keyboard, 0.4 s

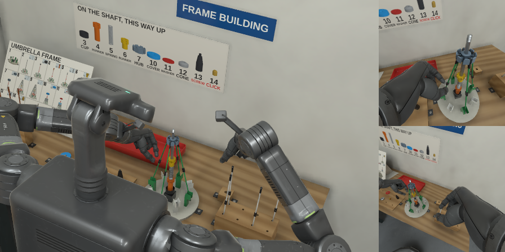R 152 855 1032, -41 89 19, 40 -1 92, 5, tips 15 33 124, 15 61 126, 6 43 74, -10 40 66, -22 39 60. L -52 1058 1259, 48 86 -16, -36 3 -93, 4, tips 15 -32 125, 16 -60 125, 7 -44 67, -10 -42 58, -22 -40 54. Base. Camera 1247, 4 59 80, 100 -6 0

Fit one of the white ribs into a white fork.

R> d18 f9 s23 i1 e7 j3 x1 L> a12 r45 s51 k1 l2 middle 0 1 3 ring 0 0 4 little 1 1 4
